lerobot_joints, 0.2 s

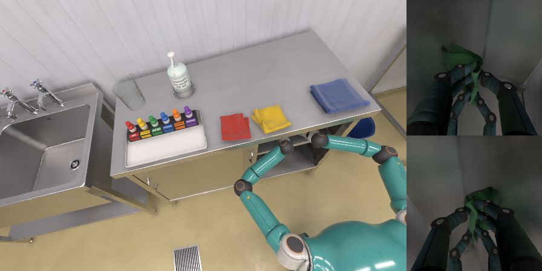R joints 118 52 -59 97 23 -65 -110, 813 -33 627, 90 20 -40, -40 0 -91, 0, tips 0 -11 147, 12 6 148, -12 6 147. L joints 114 50 -52 97 -158 67 65, 814 41 629, 90 -20 -40, 41 0 91, 0, tips 0 10 147, 12 -7 148, -12 -6 147. Torso joints 33. Base. Camera 202 414 1665, 53 6 -85, -17 -97 -18
{"right_j1.pos": 118.2, "right_j2.pos": 51.5, "right_j3.pos": -58.9, "right_j4.pos": 96.8, "right_j5.pos": 23.0, "right_j6.pos": -65.4, "right_j7.pos": -109.5, "right_grip.pos": 0, "right_thumb_x.pos": 0.0, "right_thumb_y.pos": -10.8, "right_thumb_z.pos": 147.0, "right_index_x.pos": 11.5, "right_index_y.pos": 6.4, "right_index_z.pos": 147.6, "right_middle_x.pos": -11.5, "right_middle_y.pos": 5.6, "right_middle_z.pos": 147.3, "left_j1.pos": 114.5, "left_j2.pos": 50.2, "left_j3.pos": -52.5, "left_j4.pos": 97.0, "left_j5.pos": -157.5, "left_j6.pos": 67.0, "left_j7.pos": 65.5, "left_grip.pos": 0, "left_thumb_x.pos": 0.0, "left_thumb_y.pos": 9.6, "left_thumb_z.pos": 146.6, "left_index_x.pos": 11.5, "left_index_y.pos": -7.0, "left_index_z.pos": 147.7, "left_middle_x.pos": -11.5, "left_middle_y.pos": -6.3, "left_middle_z.pos": 147.2, "t1.pos": 33.0, "forward.pos": 0.0, "left.pos": 0.0, "turn_left.pos": 0.0}

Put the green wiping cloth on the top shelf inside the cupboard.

{"right_j1.pos": 117.9, "right_j2.pos": 51.7, "right_j3.pos": -58.9, "right_j4.pos": 97.7, "right_j5.pos": 24.9, "right_j6.pos": -66.8, "right_j7.pos": -109.7, "right_grip.pos": 0, "right_thumb_x.pos": 0.0, "right_thumb_y.pos": 19.9, "right_thumb_z.pos": 129.2, "right_index_x.pos": 11.5, "right_index_y.pos": -15.8, "right_index_z.pos": 135.2, "right_middle_x.pos": -11.5, "right_middle_y.pos": -16.0, "right_middle_z.pos": 135.7, "left_j1.pos": 113.9, "left_j2.pos": 50.4, "left_j3.pos": -52.2, "left_j4.pos": 98.2, "left_j5.pos": -155.8, "left_j6.pos": 68.5, "left_j7.pos": 65.6, "left_grip.pos": 0, "left_thumb_x.pos": 0.0, "left_thumb_y.pos": -21.5, "left_thumb_z.pos": 128.1, "left_index_x.pos": 11.5, "left_index_y.pos": 16.1, "left_index_z.pos": 135.0, "left_middle_x.pos": -11.5, "left_middle_y.pos": 15.6, "left_middle_z.pos": 134.7, "t1.pos": 33.0, "forward.pos": -0.2, "left.pos": 0.0, "turn_left.pos": 0.0}
